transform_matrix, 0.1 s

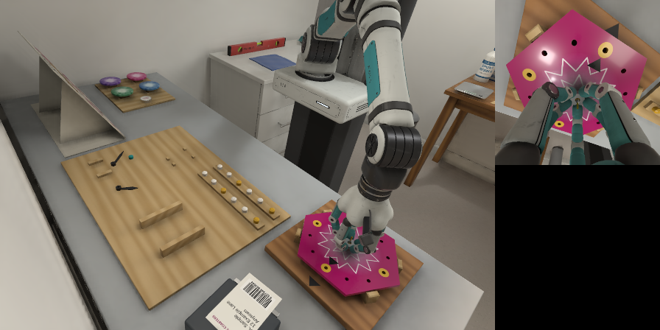R 494 491 867, 0 0 -100, -41 -91 0, 19, tips 0 -17 146, 17 -6 146, 10 14 146, -10 14 146, -17 -5 146. Base. Camera 975 635 1378, -56 -57 -60, -75 65 8
matrix: 0.911 -0.413 -0.004 0.494 -0.413 -0.911 -0.001 0.491 -0.003 0.002 -1.000 0.867; gripper: 0.019; thumb: 0.000 -0.017 0.146; index: 0.017 -0.006 0.146; middle: 0.010 0.014 0.146; ring: -0.010 0.014 0.146; little: -0.017 -0.005 0.146
base: 0.000 0.000 0.000

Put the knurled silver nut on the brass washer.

matrix: 0.873 -0.488 -0.001 0.494 -0.488 -0.873 0.002 0.492 -0.002 -0.002 -1.000 0.867; gripper: 0.003; thumb: 0.000 -0.010 0.143; index: 0.004 -0.003 0.139; middle: 0.003 0.006 0.141; ring: -0.004 0.005 0.140; little: -0.004 -0.003 0.139
